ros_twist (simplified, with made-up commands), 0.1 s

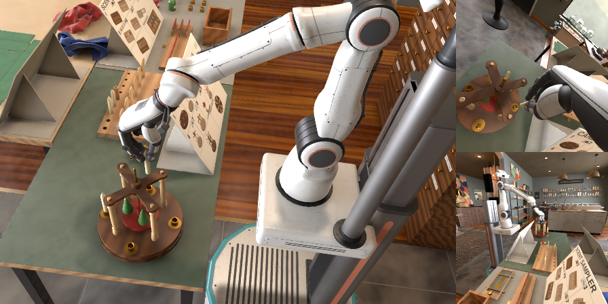R 515 42 209, -14 2 -99, 98 -14 -15, 1, tips 23 57 176, 32 80 175, 6 79 173, -14 57 94, -30 56 85. Base. Camera 286 770 1059, 1 -68 -74, -99 -10 9

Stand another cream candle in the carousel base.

twist: {linear: {x: 0.001, y: -0.002, z: -0.033}, angular: {x: 0.00, y: 0.00, z: 0.00}}
gripper: {position: 0.000}
thumb: {thumb_x: 0.000, thumb_y: 0.000, thumb_z: 0.000}
index: {index_x: 0.000, index_y: 0.000, index_z: 0.000}
middle: {middle_x: 0.000, middle_y: 0.000, middle_z: 0.000}
ring: {ring_x: 0.000, ring_y: 0.000, ring_z: 0.000}
little: {little_x: 0.000, little_y: 0.000, little_z: 0.000}
cmd_vel: {linear: {x: 0.000, y: 0.000}, angular: {z: 0.00}}
